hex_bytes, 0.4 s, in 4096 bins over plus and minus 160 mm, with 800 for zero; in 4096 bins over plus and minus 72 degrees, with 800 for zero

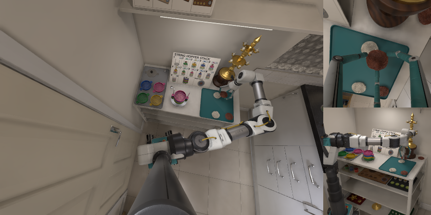R 595 943 466, 1 100 1, 90 -1 -43, 69, tips 0 -40 199, 36 20 200, -36 21 199. Base. Camera 1017, -1 94 33, 100 1 0

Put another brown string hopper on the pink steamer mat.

5F945C5CD7FE7FB86AB10800800800800800800800800800800800800
